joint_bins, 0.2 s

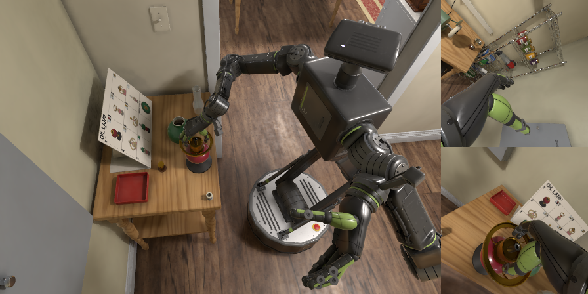R joints 55 43 -61 115 33 -91 67, 499 -177 177, 0 -2 -100, 99 -15 0, 69, tips 15 5 124, 24 89 125, 7 89 125, -10 40 65, -22 39 57. L joints 109 78 -52 118 -129 96 -26, 439 442 679, 99 -13 3, -13 -92 38, 96, tips 15 12 123, 21 -106 124, 4 -106 125, -13 -107 122, -28 -104 102. Torso joints 446. Base. Camera 611 519 1195, -17 -52 -84, -95 33 -2

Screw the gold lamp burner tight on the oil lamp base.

130 150 129 122 172 187 48 184 128 128 128 128 128 128 128 128 128 128 128 128 128 128 129 128 128 128 128 128 127 128 255 128 128 128 128 128 128 128 128 128 128 128 128 128 128 128 128 128 128 128
